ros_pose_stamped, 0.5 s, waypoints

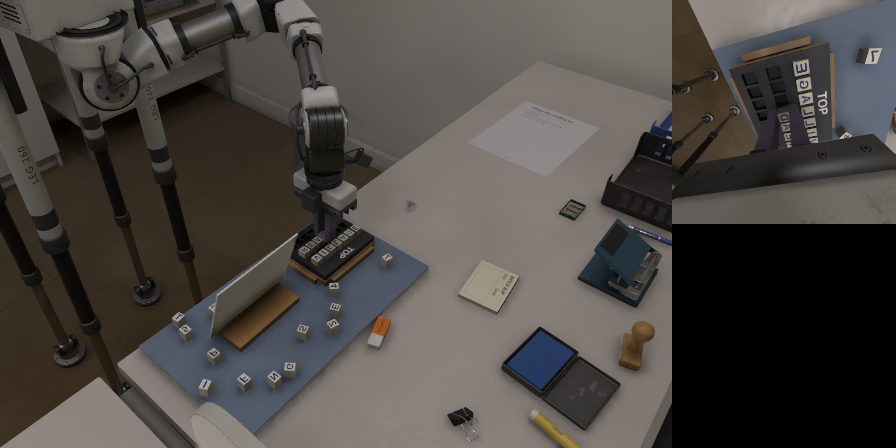R 690 84 805, 0 -1 -100, 100 -9 0, 15. Camera 1153 -535 1494, -44 62 -65, 81 58 1
pose: {position: {x: 0.6895, y: 0.0840, z: 0.8054}, orientation: {x: 0.739, y: 0.673, z: -0.002, w: 0.002}}
gripper: {position: 0.0150}

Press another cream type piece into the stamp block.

pose: {position: {x: 0.6890, y: 0.0838, z: 0.7948}, orientation: {x: 0.739, y: 0.674, z: -0.002, w: 0.002}}
gripper: {position: 0.0000}
